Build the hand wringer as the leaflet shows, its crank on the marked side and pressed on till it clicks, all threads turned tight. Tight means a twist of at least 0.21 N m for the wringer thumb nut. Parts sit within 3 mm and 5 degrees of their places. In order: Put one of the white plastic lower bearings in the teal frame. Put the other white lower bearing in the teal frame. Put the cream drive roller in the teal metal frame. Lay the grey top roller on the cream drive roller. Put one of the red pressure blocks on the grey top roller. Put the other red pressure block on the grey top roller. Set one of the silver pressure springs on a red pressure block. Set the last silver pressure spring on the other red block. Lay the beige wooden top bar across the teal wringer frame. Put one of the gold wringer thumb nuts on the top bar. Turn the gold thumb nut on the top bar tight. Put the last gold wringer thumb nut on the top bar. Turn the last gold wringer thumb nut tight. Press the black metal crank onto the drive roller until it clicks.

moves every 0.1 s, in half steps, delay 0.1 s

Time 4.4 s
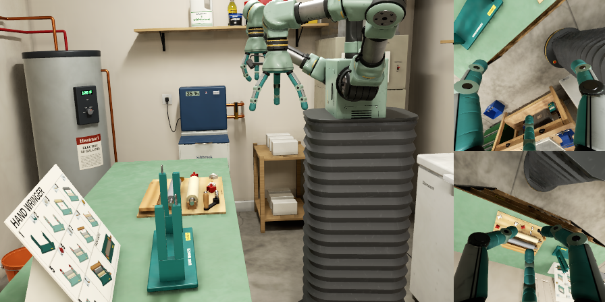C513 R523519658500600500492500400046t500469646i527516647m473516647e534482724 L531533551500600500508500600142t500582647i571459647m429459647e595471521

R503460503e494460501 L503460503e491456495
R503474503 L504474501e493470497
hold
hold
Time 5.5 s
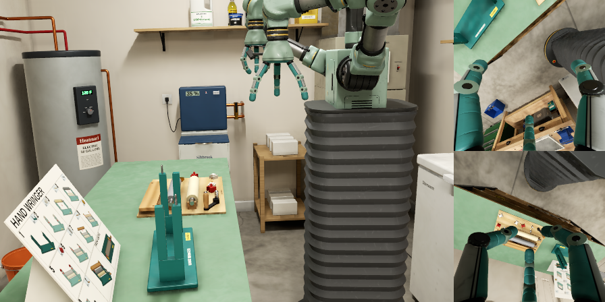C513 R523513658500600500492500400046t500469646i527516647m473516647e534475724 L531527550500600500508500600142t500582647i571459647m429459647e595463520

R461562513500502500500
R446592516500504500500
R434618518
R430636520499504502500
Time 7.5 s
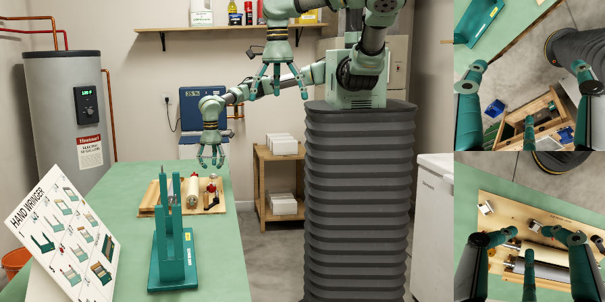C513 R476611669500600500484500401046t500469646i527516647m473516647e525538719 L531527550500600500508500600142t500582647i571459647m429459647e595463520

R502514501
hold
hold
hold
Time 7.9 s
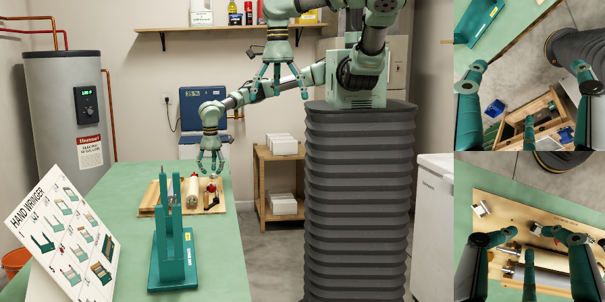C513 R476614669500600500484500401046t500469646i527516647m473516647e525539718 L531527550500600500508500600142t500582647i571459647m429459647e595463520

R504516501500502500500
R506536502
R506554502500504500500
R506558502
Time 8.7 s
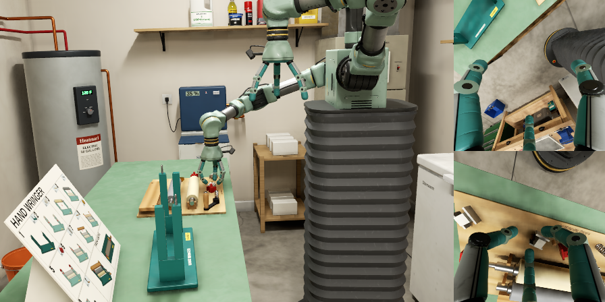C513 R476626669500600500482500402039t500473647i524514647m476514647e527547715 L531527550500600500508500600142t500582647i571459647m429459647e595463520

R502510501t500503499i495497498m505497498
Rt500502499i495497498m505497498
Rt500502499
hold
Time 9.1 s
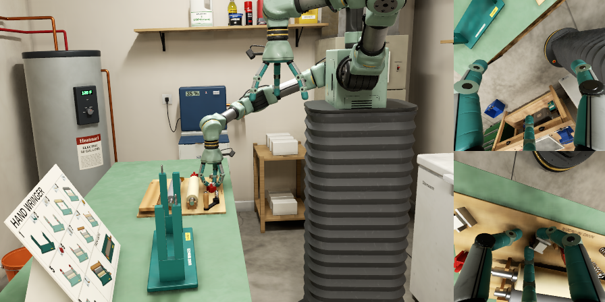C513 R476628669500600500482500402029t500478646i520511646m480511646e527548714 L531527550500600500508500600142t500582647i571459647m429459647e595463520

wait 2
R505496504
R505484504
R503466503
R502426501
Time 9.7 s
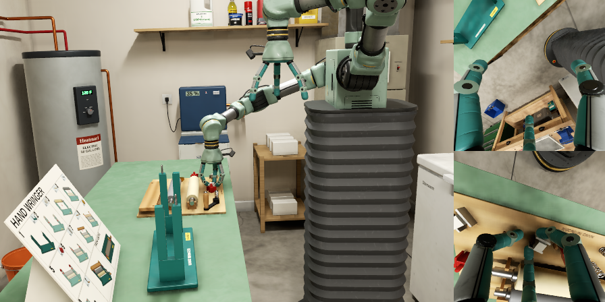C513 R476628669500600500482500402027t500480645i520510646m480510646e527548715 L531527550500600500508500600142t500582647i571459647m429459647e595463520

R502388501
R503360503
R503348503
R504344501
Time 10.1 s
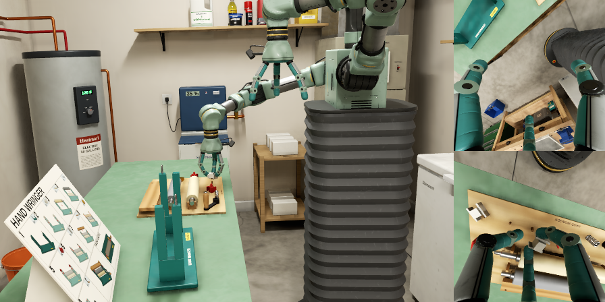C513 R476614669500600500482500402027t500480645i520510646m480510646e525539719 L531527550500600500508500600142t500582647i571459647m429459647e595463520

R503342503
R504342501
R503344503
R504356501
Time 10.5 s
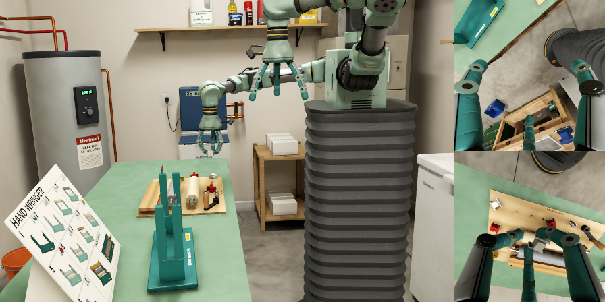C513 R476587669500600500482500402027t500480645i520510646m480510646e523520723 L531527550500600500508500600142t500582647i571459647m429459647e595463520

R503370503
R504394501
R503418503
R503450503
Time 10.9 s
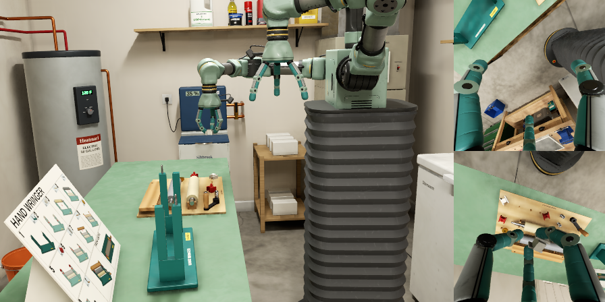C513 R476568669500600500482500402027t500480645i520510646m480510646e523509723 L531527550500600500508500600142t500582647i571459647m429459647e595463520

hold
hold
R503494503
hold
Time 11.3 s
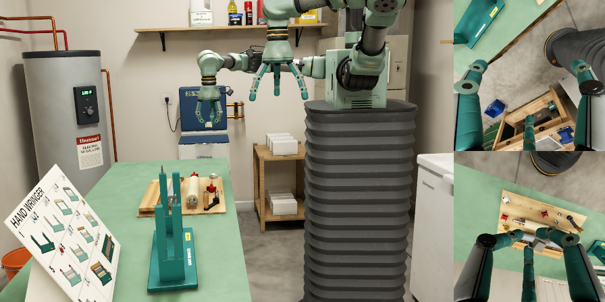C513 R476564669500600500482500402027t500480645i520510646m480510646e523507722 L531527550500600500508500600142t500582647i571459647m429459647e595463520

hold
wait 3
B501502501
B502503502
B503504503
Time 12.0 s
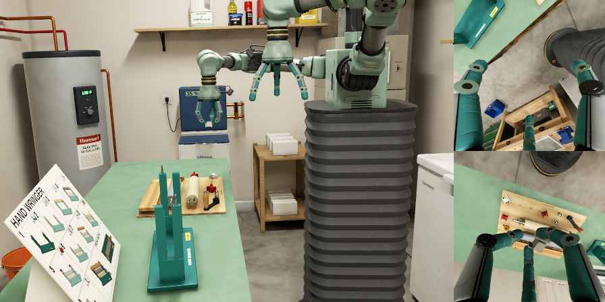C513 R476563669500600500482500402027t500480645i520510646m480510646e523507721 L531527550500600500507500600142t500582647i571459647m429459647e595463519

B503505504
B504506505
B504507505
B505508506
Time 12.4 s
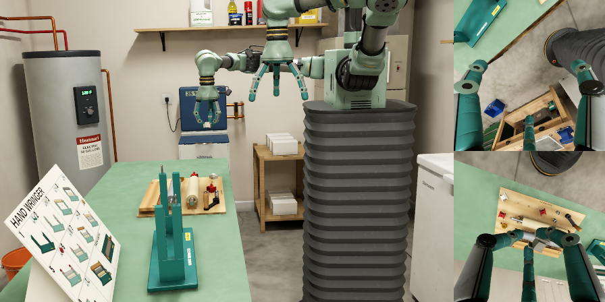C513 R474564665500600500483500401027t500480645i520510646m480510646e520507718 L530527547500600500506500600142t500582647i571459647m429459647e595463517

B505508506
B505508506
B505509506
B506510507
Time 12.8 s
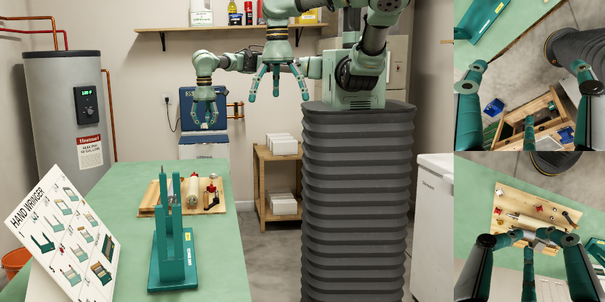C513 R472564659500600500485500401027t500480645i520510646m480510646e516507713 L530527542500600500505500600142t500582647i571459647m429459647e595463513

B506509507
B506509507
B506509507
B506509507
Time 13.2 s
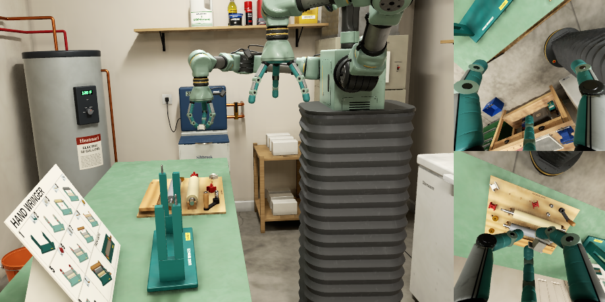C513 R469564652500600500487500401027t500480645i520510646m480510646e512507707 L529527536500600500503500600142t500582647i571459647m429459647e595463509

B505508506
B505508505
B504507505
B504506505
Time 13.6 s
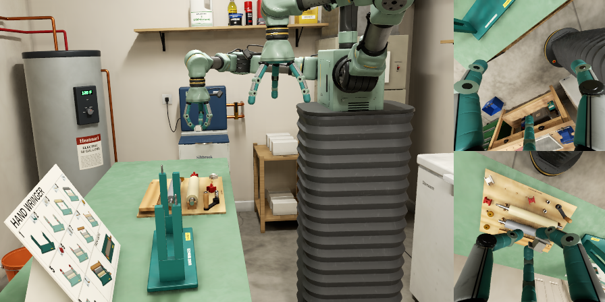C513 R466564647500600500489500401027t500480645i520510646m480510646e509507702 L529527532500600500501500600142t500582647i571459647m429459647e595463506

B503505504
B502504503
B501502502
B501501501
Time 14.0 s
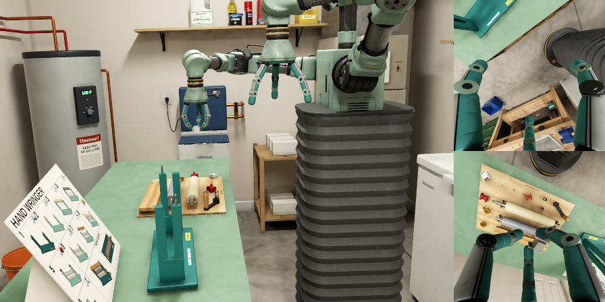C513 R465564643500600500490500401027t500480645i520510646m480510646e508507700 L529527529500600500500500600142t500582647i571459647m429459647e595463504

hold
B501501501
B501502502
B502504502
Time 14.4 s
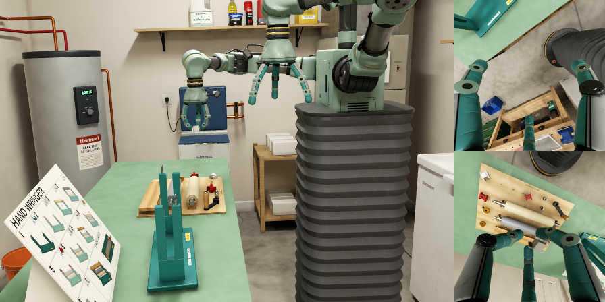C513 R465563643500600500490500401027t500480645i520510646m480510646e507507699 L529527529500600500499500600142t500582647i571459647m429459647e595463503

B503505503
B504506504
L502498501 B504506505
B505507505
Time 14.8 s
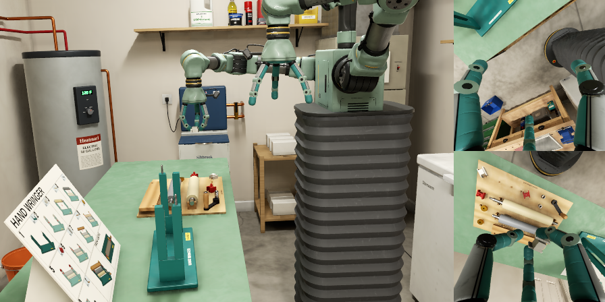C513 R463564639500600500491500400027t500480645i520510646m480510646e505507696 L528527526500600500499500600142t500582647i571459647m429459647e595463501

B505508506
B505509507
B505509507
B506509507
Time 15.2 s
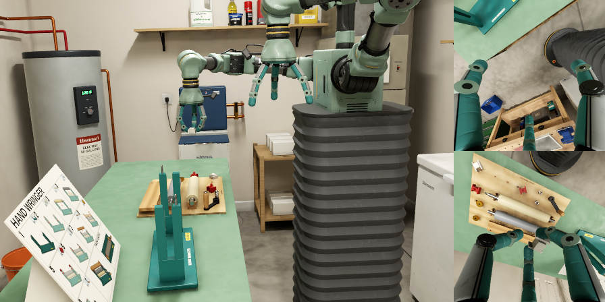C513 R461564634500600500493500400027t500480645i520510646m480510646e502507692 L528527522500600500497500600142t500582647i571459647m429459647e595463498

B506509507
B506509507
B506509506
B505508506
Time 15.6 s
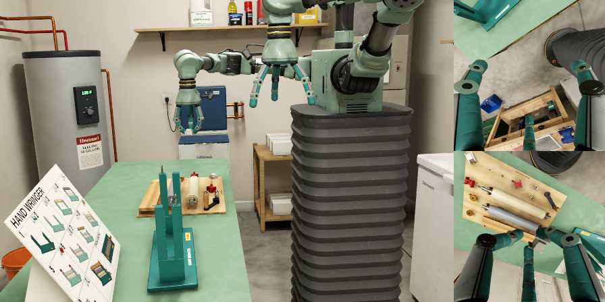C513 R459564627500600500495500400027t500480645i520510646m480510646e499507686 L528527516500600500495500600142t500582647i571459647m429459647e595463494

B504507505
B504506505
B504506504
B503504503
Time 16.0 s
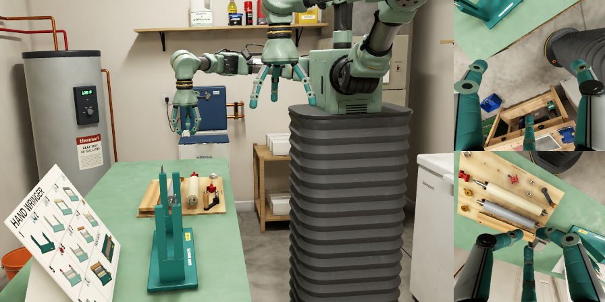C513 R457564621500600500496500400027t500480645i520510646m480510646e496507681 L528527512500600500493500600142t500582647i571459647m429459647e596463491

B502503502
hold
hold
B500501501
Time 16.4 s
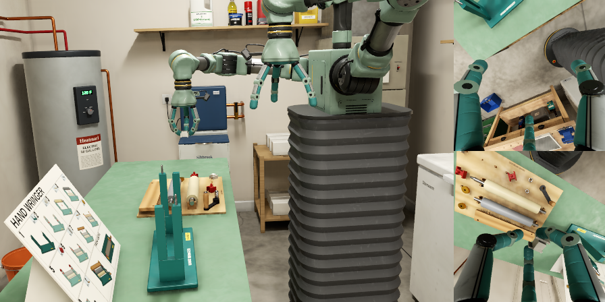C513 R456564619500600500497500400027t500480645i520510646m480510646e495507679 L528527510500600500493500600142t500582647i571459647m429459647e596463489

B501502502
B502504503
B503505503
B504506504
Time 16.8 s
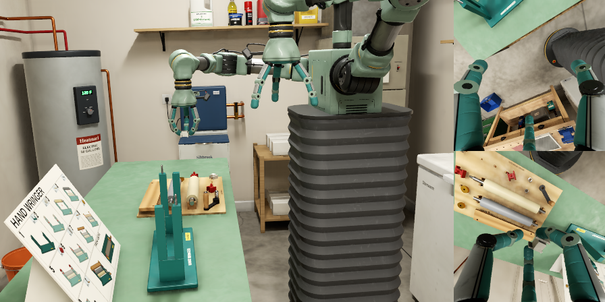C513 R456563617500600500497500400027t500480645i520510646m480510646e494507676 L528527509500600500492500600142t500582647i571459647m429459647e596463488

B504506505
B505507506
B505508506
B505509506
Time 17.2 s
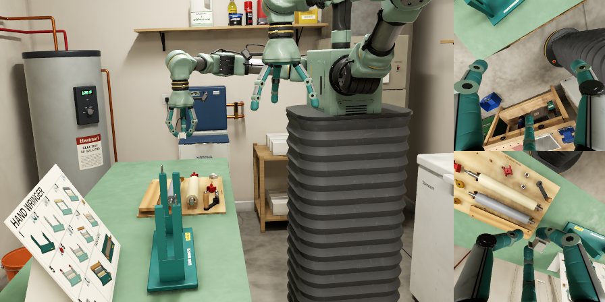C513 R454564612500600500499500400027t500480645i520510646m480510646e491507672 L528527504500600500491500600142t500582647i571459647m429459647e596463485

B505509506
B506509507
B506509507
B506509507
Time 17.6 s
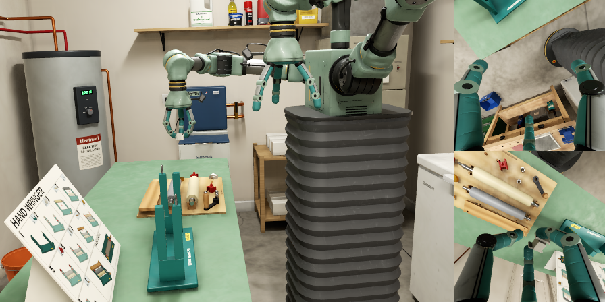C513 R452563605500600500501500400027t500480645i520510646m480510646e488507666 L528527499500600500489500599142t500582647i571459647m429459647e597463481

B506509506
B505508506
B504507506
B504507505
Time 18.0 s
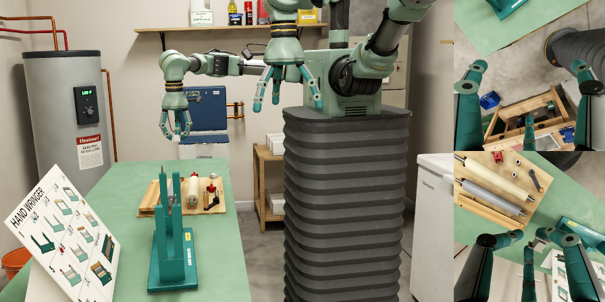C513 R450564599500600500503500400027t500480645i520510646m480510646e485507660 L528527494500600500487500599142t500582647i571459647m429459647e597463477

B504506504
B503505503
B502503503
hold
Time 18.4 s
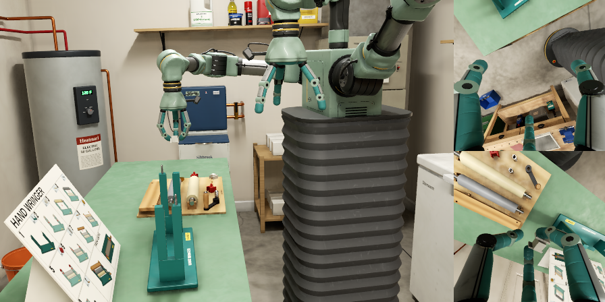C513 R450563595500600500504500400027t500480645i520510646m480510646e484507658 L529527491500600500486500599142t500582647i571459647m429459647e598463475

B501501501
hold
B501502501
B502503502
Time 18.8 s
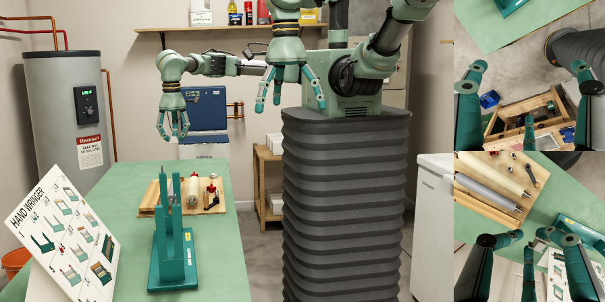C513 R449564594500600500504500400027t500480645i520510646m480510646e483507656 L529527491500600500486500599142t500582647i571459647m429459647e598463475

B503504503
B503505504
B504507505
B505508506
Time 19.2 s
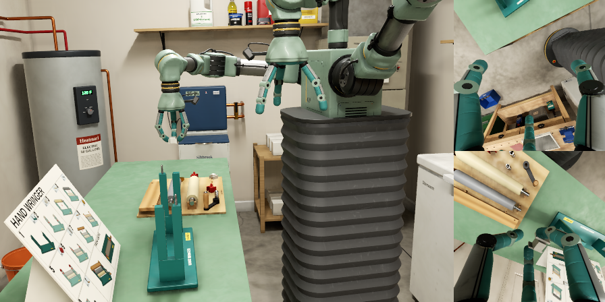C513 R448564591500600500505500400027t500480645i520510646m480510646e482507652 L529527488500600500485500599142t500582647i571459647m429459647e598463472

B505508506
B505508506
B505509507
B506509507
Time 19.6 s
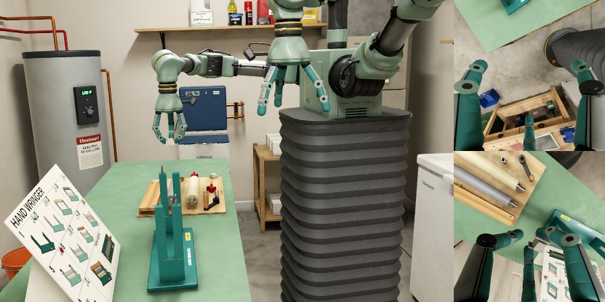C513 R447564585500600500507500400027t500480645i520510646m480510646e480507648 L529527483500600500483500599142t500582647i571459647m429459647e599463470

B506509507
B506509506
B505509506
B505508506
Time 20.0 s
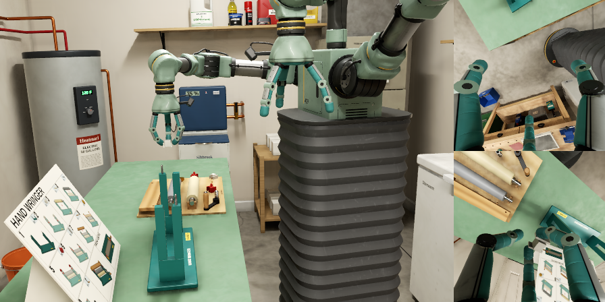C513 R446564577500600500509500400027t500480645i520510646m480510646e477507641 L530527478500600500481500598142t500582647i571459647m429459647e600463465

B505507506
B504507505
B503506504
B503504503
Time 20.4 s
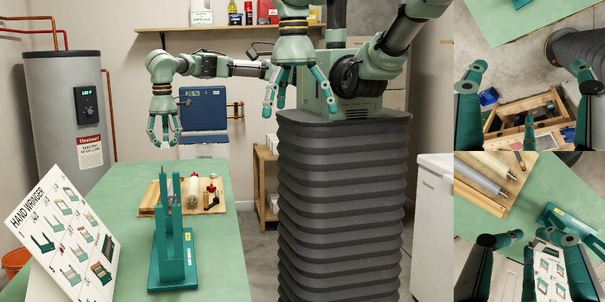C513 R445564572500600500510500401027t500480645i520510646m480510646e475507636 L530527473500600500479500598142t500582647i571459647m429459647e601463462

B503503503
hold
hold
B500501500
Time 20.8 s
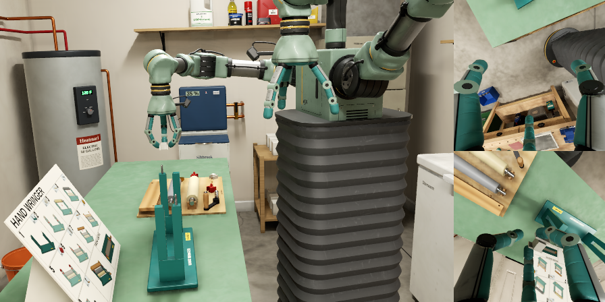C513 R444564570500600500511500401027t500480645i520510646m480510646e474507634 L531527472500600500479500598142t500582647i571459647m429459647e601463461

B501502501
B502503503
B503504504
B503506504
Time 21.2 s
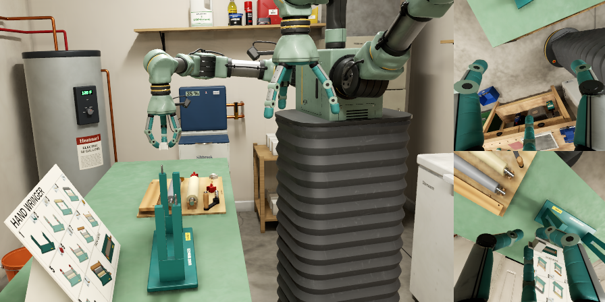C513 R444563568500600500511500401027t500480645i520510646m480510646e473507632 L531527471500600500478500598142t500582647i571459647m429459647e601463460

B504507505
B505508506
B505508506
B505508506
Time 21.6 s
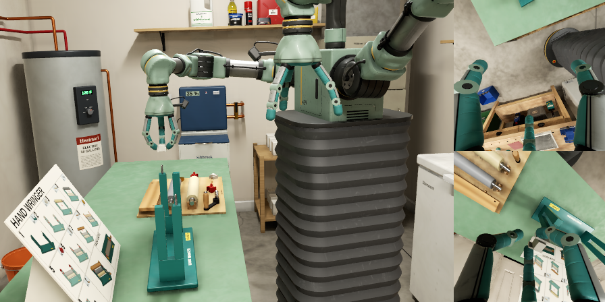C513 R443564563500600500513500401027t500480645i520510646m480510646e472507628 L532527467500600500477500597142t500582647i571459647m429459647e602463457

B506509506
B506509507
B506509507
B506509507
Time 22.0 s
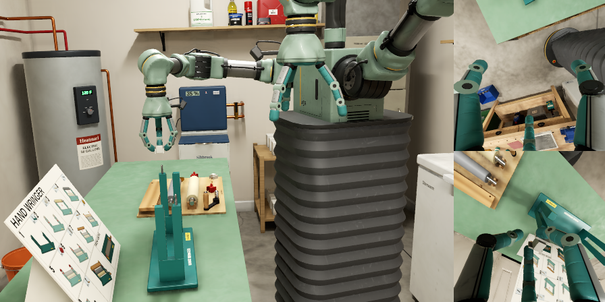C513 R442564556500600500515500401027t500480645i520510646m480510646e469507621 L532527461500600500475500597142t500582647i571459647m429459647e603463453

B506509506
B505508506
B504507505
B503506505
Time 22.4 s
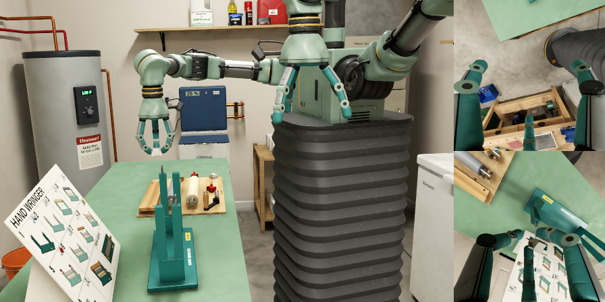C513 R441564550500600500516500401027t500480645i520510646m480510646e468507616 L533527457500600500473500596142t500582647i571459647m429459647e604463450

B503505504
B503504503
B502503502
hold
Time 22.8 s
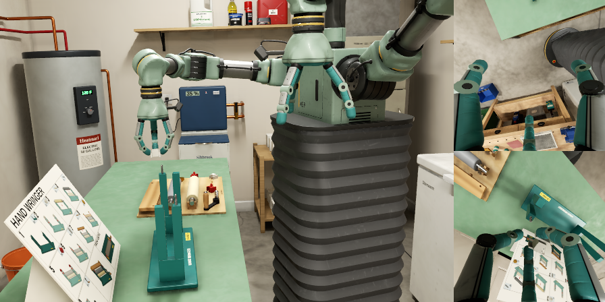C513 R441563546500600500518500402027t500480645i520510646m480510646e466507612 L534527454500600500472500596142t500582647i571459647m429459647e605463448

hold
B501501501
B502503502
B503504503
